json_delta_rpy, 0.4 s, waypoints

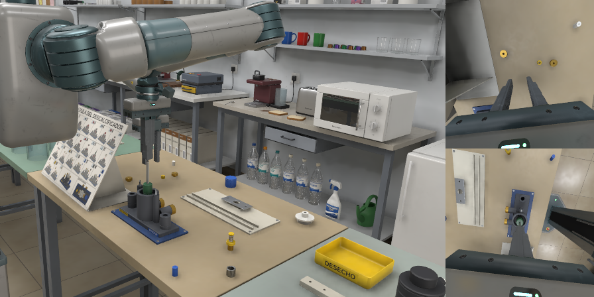R 361 -33 218, 0 0 -100, -100 0 0, 0. L 537 221 101, 0 0 -100, 100 1 0, 39. Base. Camera -276 -1027 590, 66 70 -28, 74 -67 5

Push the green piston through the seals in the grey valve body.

{"right": {"position": {"x": -0.1, "y": 0.3, "z": -18.4}}, "left": {"position": {"x": -0.1, "y": 0.0, "z": 0.0}, "rotation": {"roll": 0.0, "pitch": 0.0, "yaw": -0.1}}, "base": {"forward": 0.1, "left": -0.1, "turn_left": 0.0}}
